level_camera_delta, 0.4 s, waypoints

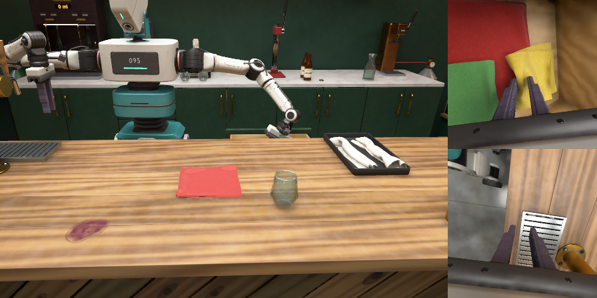R -689 382 1253, 0 100 0, 4 0 -100, 30. L 194 698 1461, -51 86 -2, -86 -51 -4, 22. Base. Camera 1463, 0 40 91, 100 -1 0

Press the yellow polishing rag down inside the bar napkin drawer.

R500500500501500499500 L519488501500501493500 B500500500
